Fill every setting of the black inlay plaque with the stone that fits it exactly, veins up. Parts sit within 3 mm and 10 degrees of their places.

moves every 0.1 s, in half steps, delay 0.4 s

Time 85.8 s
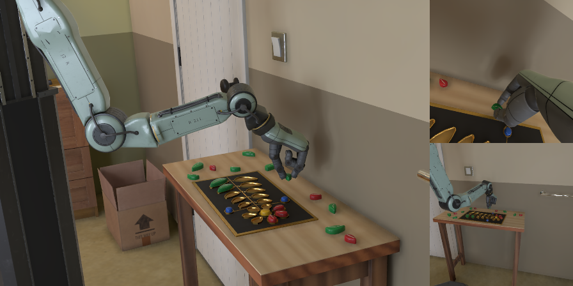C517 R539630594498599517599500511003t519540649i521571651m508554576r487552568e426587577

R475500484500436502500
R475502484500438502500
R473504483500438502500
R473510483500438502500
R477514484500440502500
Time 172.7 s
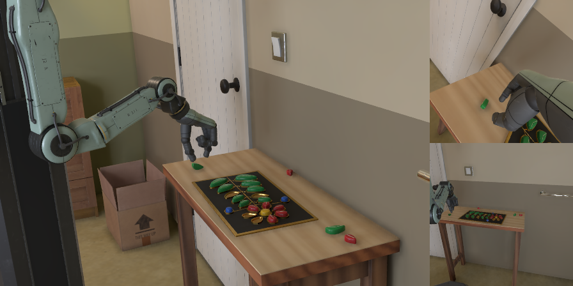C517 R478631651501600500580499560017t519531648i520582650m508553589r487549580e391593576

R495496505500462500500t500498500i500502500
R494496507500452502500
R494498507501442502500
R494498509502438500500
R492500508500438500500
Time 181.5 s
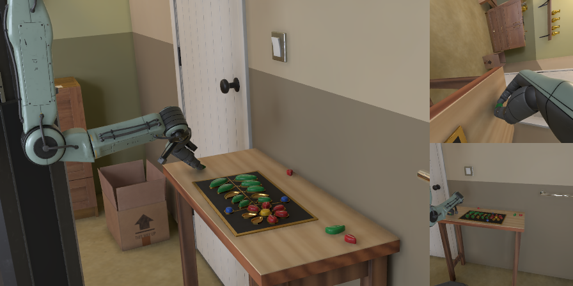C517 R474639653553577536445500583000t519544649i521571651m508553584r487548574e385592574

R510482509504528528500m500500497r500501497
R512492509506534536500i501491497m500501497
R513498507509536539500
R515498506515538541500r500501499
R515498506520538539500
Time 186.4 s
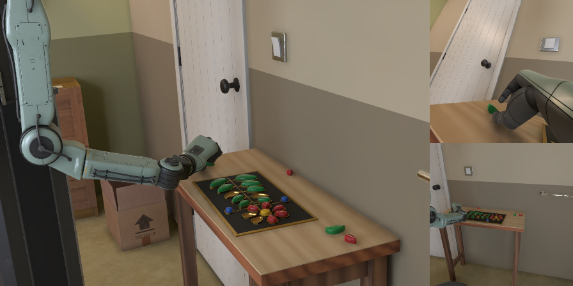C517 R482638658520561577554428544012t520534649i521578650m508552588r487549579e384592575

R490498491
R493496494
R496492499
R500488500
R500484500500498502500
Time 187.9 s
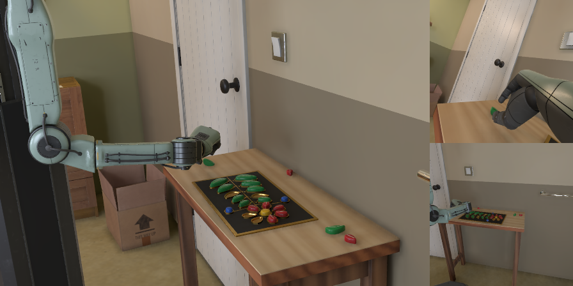C517 R480633656497575566542442569012t520534649i521578650m507552589r486549580e389593577

R507496514471452485500
R505496514473452483500
R505496514474452480500
R505498514476452478500
R501500513481456477500
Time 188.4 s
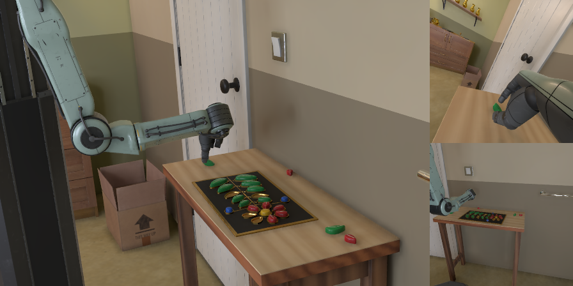C517 R482633658481591537508464593012t520534649i521578650m507552589r486549580e413591584

R500502510485460478500
R501502506488470483500
R501500504494482490500
R500500502497490495500
hold
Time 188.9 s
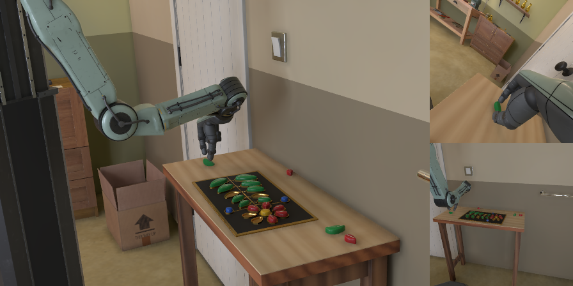C517 R484633660493600505457492590012t520534649i521578650m507552589r486549580e428585594

R500500500
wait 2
R500500500500506500500t500502499i500497499
R500500502500512500500t500506499i500493499m500500498r500500498
R499500506500524500500t500501500i500498500m500500501r500499500
R496500507500538500500t500504499i500497499m500500499r500500499
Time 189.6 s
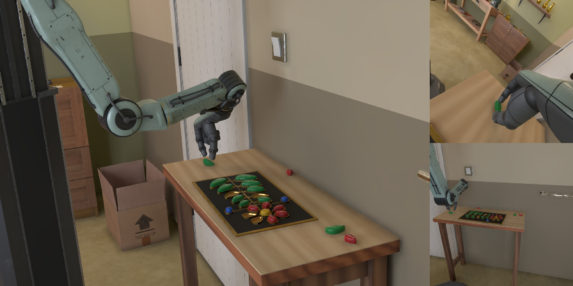C517 R484633661500600500445500584012t520534649i521578650m507552589r486549580e430584598

R496500509502548500500t500498501i500503501m500500501r500500501
R495500511502556499500m500500501
R495500513500558498500
R495500513500558500500
R495500511500552500500
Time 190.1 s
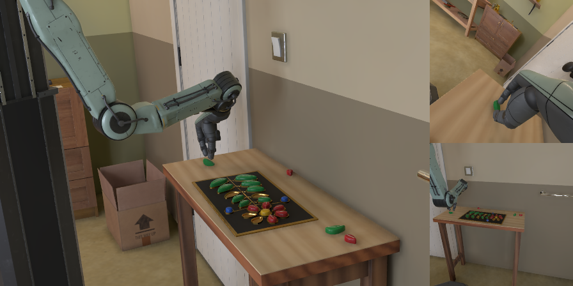C517 R484633662499600500462500593007t520537648i521574650m508552589r487548579e426586595

R496500509500542498500
R499500506500530498500
R499500504500518500500
hold
hold
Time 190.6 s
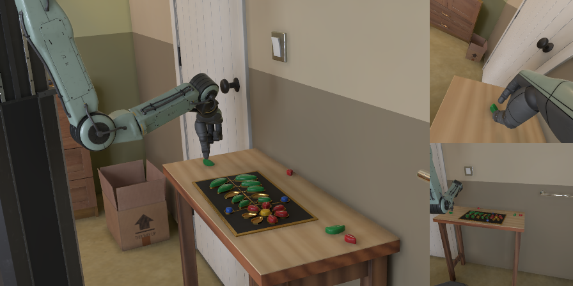C517 R483633665499600500515500599009t520536649i521577651m508552590r486549580e412590590

hold
R498506500
R498512500
R500520500
R500526500500500498500
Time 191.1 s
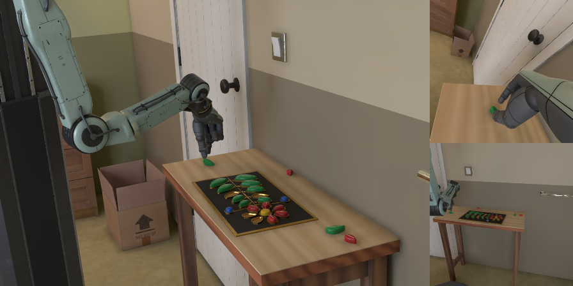C517 R483633666499600500530500595009t520536649i521577651m508552590r486549580e409591588

R500524500
R500514500
R500506500
hold
hold
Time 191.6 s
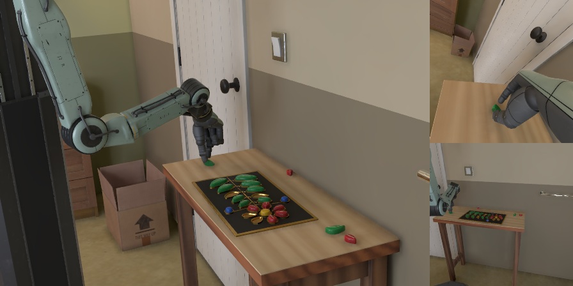C517 R483638666500600500530500596009t520536649i521577651m508552590r486549580e408591588

hold
Rt500505500i500495500
Rt500506500i500493500
Rt500506500i501493500
Rt500506500i501493500
Rt500501499i501496499
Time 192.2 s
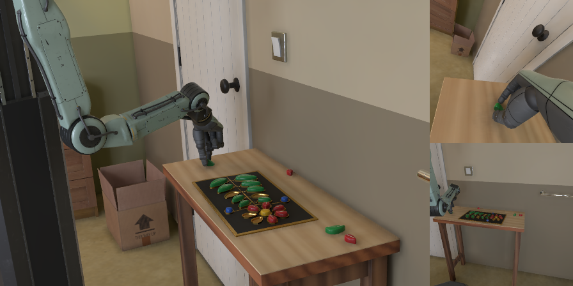C517 R483640666500600500530499596009t520536649i521577651m508552590r486549580e407591587

Rt500504498i501494498m500500499r500500499
Rt501508497i501491496m500499496r500500496
Ri501492497
Rt501509498m500500496r500500496
R499498498504500499500m501500496r500500497
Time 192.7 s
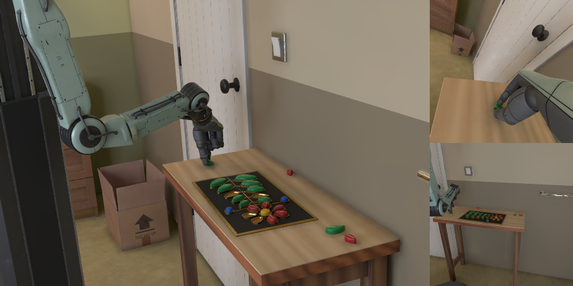C517 R483640666500600500530499596001t520541649i522569651m508552590r486549580e407591587

R497498493515500495500t501508498r500500497
R496498489525500491500m500500496r500501497
R495498486531500491500
R495500486535500490500m500500496r500501497
R497502487538500488500
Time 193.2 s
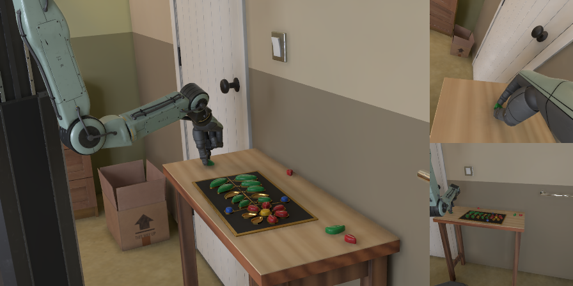C517 R483639666501600503529496596000t520542649i522569650m508552584r487549574e407591587

R497504487538500488500m500500496r500501497
R497504487536500488500
R495506486533500489500
R496506489529500492500m500502499r500501499
R499504494520500494500
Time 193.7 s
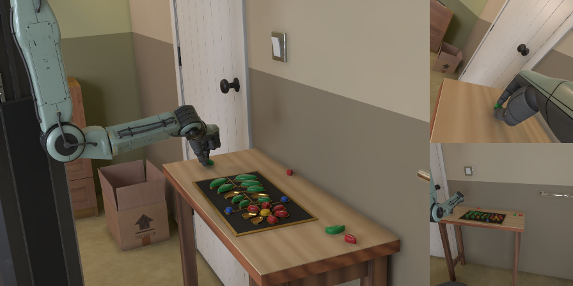C517 R482639664511593535527464589000t520542649i522569650m508552579r486550570e396593579

R499504498509500498500
R498502500
R500502500500500500500
hold
hold
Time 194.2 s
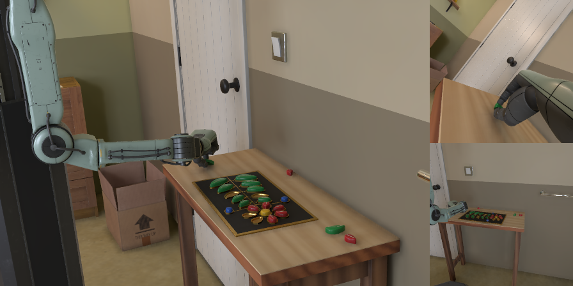C517 R481639662518581556524441577000t520542649i522569650m508554576r486551568e390593577

R500500502t501504499i501496499
R500498500t500499500i500499500
R499498498i500501500
R497496493t500499500
R496498489t500499500i500501500
R495498485t500499500i500501500
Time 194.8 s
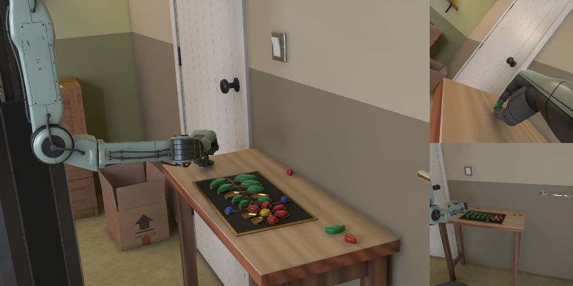C517 R481639662518580557524440577000t519542648i522569650m508554576r486552568e390593577

R496498483t500495500i499505500m500500501r500500501
R496498483i499505500m500501504r500498505
R493496484t500497500m500499508r500499506
R495494486m500499505r500499506
R497492493m500499507r500499506
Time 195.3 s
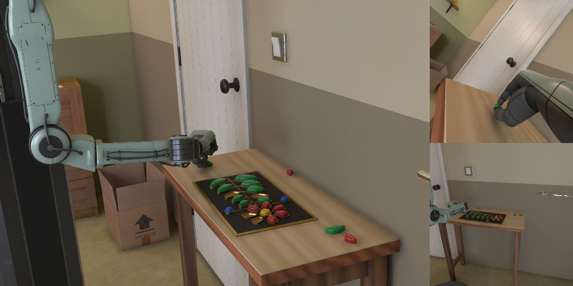C517 R481639660518580557524440577003t519540649i522571651m508554576r486552568e388593576

R500490498m500498505r500499505
R500482500r500499504
R501476502498498501500m500500503
R505480505489494504500
R508484510480488506500
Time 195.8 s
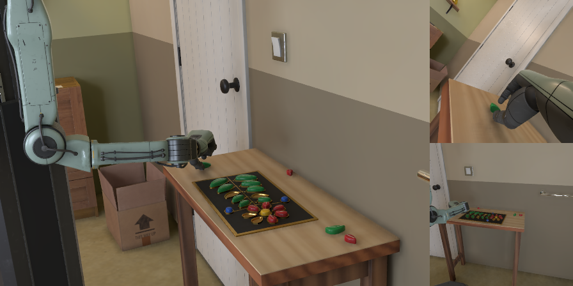C517 R479638656518580557524440577009t519536649i521576651m508553584r486550575e386592576

R510490517470480507500
R514494520459476507500r500500501
R515496522453474507500
R513498524452474505500
R511500521456476502500
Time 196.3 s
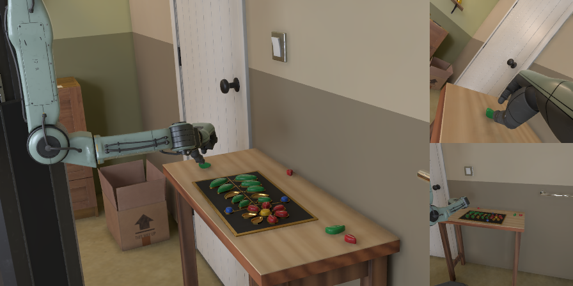C517 R480633657515584553522445581009t519536649i521576651m508552589r486549579e389593577

R508500518465480502500
R505500514475486500500
R503500507486492499500
R501500502
hold
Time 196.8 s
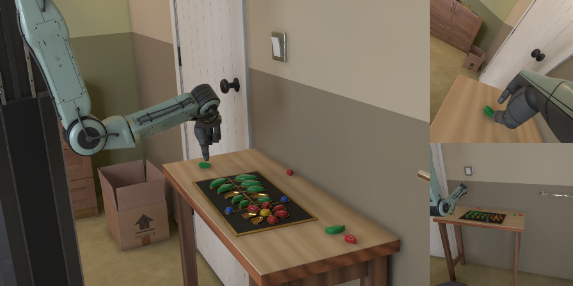C517 R483633661501599513501487599009t519536649i521576651m508552589r486549580e411591586

R500500500500500500500
hold
Ri500501499
R498500500500504498500t500496500i499505499
R498500500499512496500t500493500i499508500
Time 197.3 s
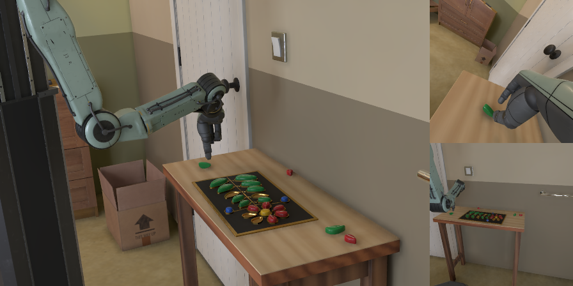C517 R484633662500600500494500600009t519536649i521576651m508552589r486549580e417589591

R496500499498524489500t500490500i498511500
R492500500495536485500t500489500i499511500
R489500502492546480500t500491500
R491502502491552475500
R493502503489550477500
R495500503488548481500
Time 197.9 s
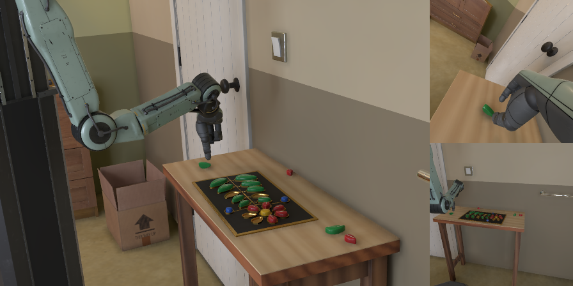C517 R484633662504600499504501600019t519530649i520583650m508553589r486549580e412590589

R495500505486548482500
R495504505484548482500
R497504505481548483500
R497502505479552485500
R499502506476554488500
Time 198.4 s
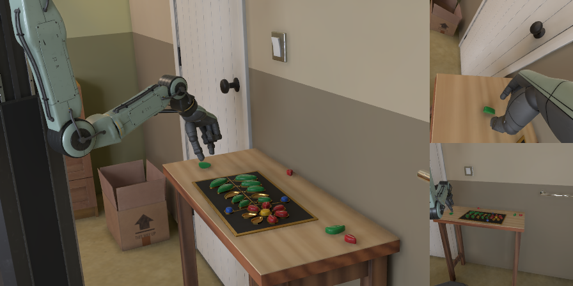C517 R483633662519597484549505587031t519521649i519591650m508553589r486549580e400592585

R501502506473556492500
R503502507473554494500
R503502507474550496500
R501502504476546498500
R501502502477542501500
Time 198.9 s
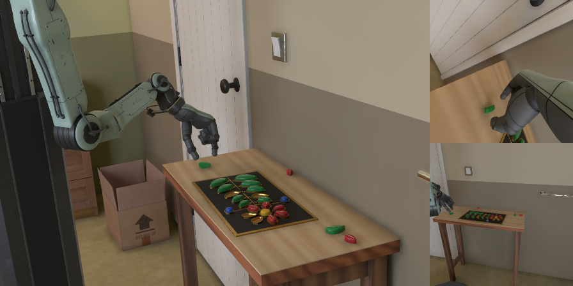C517 R482634662519588457585508552032t519521649i519591650m508553589r486549580e403591595

R504502501481538504500
R504500501487526503500
R502500500493514503500
R500500500498506501500
hold
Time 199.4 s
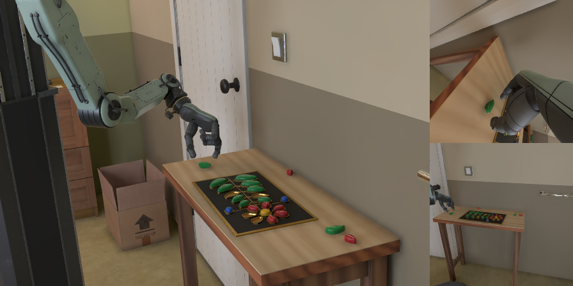C517 R481634662495575434599511506032t519521649i519591650m508553589r486549580e414582619

hold
R500500500
hold
R500504498
R500508498
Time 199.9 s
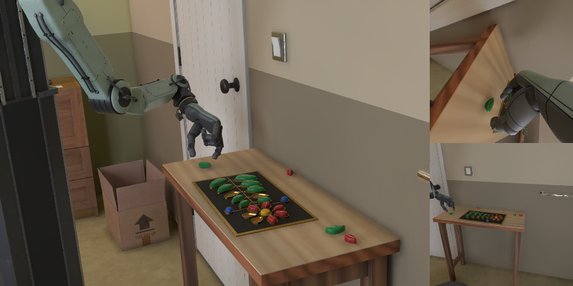C517 R481634662485570430599513491032t519521649i519591650m508553589r486549580e420576627

R500514500
R500518500500502498500
R500522500
R500522500
R500516500
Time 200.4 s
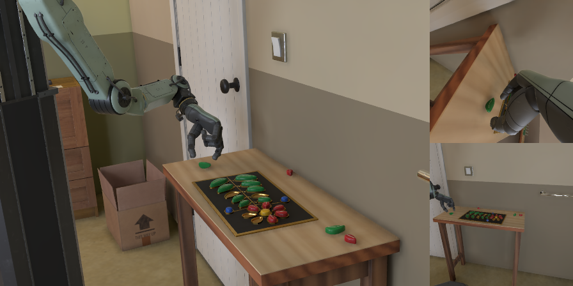C517 R481635662485570430599513491032t519521649i519591650m508553589r486549580e419576627

R500510500
hold
hold
hold
R499502498502498500500t500505500i500497500
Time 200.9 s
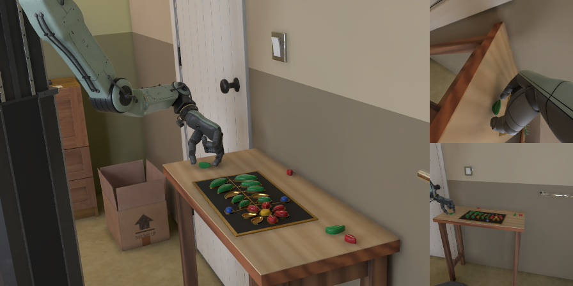C517 R481640662485570430599512490032t519521649i519591650m508553589r486549580e420575628

Rt500507500i500495500
R499496498
R500492500t500505500i500495500
R500484500t500504500i500495500
R500478500504500501500t500504500
